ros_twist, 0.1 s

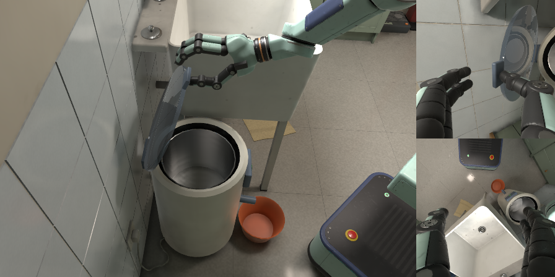R 525 86 1077, 0 0 -100, 0 100 0, 152, tips 0 -92 177, 15 90 178, -15 90 178. L 710 491 930, 65 66 -37, -26 -26 -93, 59, tips 0 41 176, 15 -40 178, -15 -40 178. Camera 174 941 1509, 45 -44 -78, -67 -74 3

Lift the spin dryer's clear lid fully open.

right_twist: {linear: {x: 0.000, y: 0.000, z: 0.000}, angular: {x: 0.00, y: 0.00, z: 0.00}}
right_gripper: {position: 0.152}
right_thumb: {thumb_x: 0.000, thumb_y: 0.000, thumb_z: 0.000}
right_index: {index_x: 0.000, index_y: 0.000, index_z: 0.000}
right_middle: {middle_x: 0.000, middle_y: 0.000, middle_z: 0.000}
left_twist: {linear: {x: 0.154, y: 0.150, z: 0.078}, angular: {x: 0.17, y: -0.15, z: 0.02}}
left_gripper: {position: 0.058}
left_thumb: {thumb_x: 0.000, thumb_y: 0.000, thumb_z: 0.000}
left_index: {index_x: 0.000, index_y: 0.000, index_z: 0.000}
left_middle: {middle_x: 0.000, middle_y: 0.000, middle_z: 0.000}
